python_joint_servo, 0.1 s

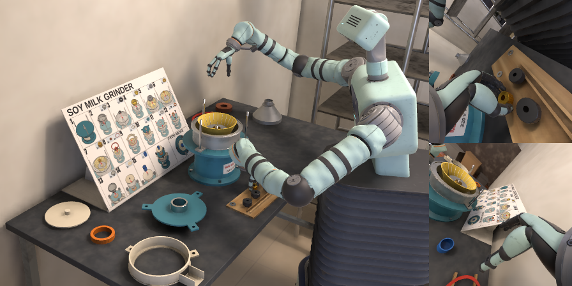R joints 62 62 -10 80 -121 95 126, 631 -322 282, 12 12 -99, 70 70 17, 80, tips 13 -8 104, 18 84 106, 3 87 105. L joints 59 46 -55 98 116 -79 -36, 450 78 24, 0 0 -100, 34 94 0, 28, tips 13 -19 105, 20 -60 105, 5 -59 105. Torso joints 153. Base. Camera 439 1610 978, 9 -88 -46, -99 -13 5
right.servo_j([1.088, 1.086, -0.182, 1.398, -2.119, 1.658, 2.193])
right.gripper.move(0.080)
right.move_thumb(0.013, -0.008, 0.104)
right.move_index(0.018, 0.084, 0.106)
right.move_middle(0.003, 0.087, 0.105)
left.servo_j([1.038, 0.806, -0.958, 1.718, 2.019, -1.384, -0.633])
left.gripper.move(0.028)
left.move_thumb(0.013, -0.019, 0.105)
left.move_index(0.020, -0.060, 0.105)
left.move_middle(0.005, -0.059, 0.105)
torso.move(0.153)
base.move(0.000, 0.000, 0.000)

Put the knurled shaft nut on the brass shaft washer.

right.move_index(0.018, 0.086, 0.105)
left.gripper.move(0.020)
left.move_thumb(0.013, -0.023, 0.105)
left.move_index(0.020, -0.055, 0.105)
left.move_middle(0.005, -0.054, 0.105)
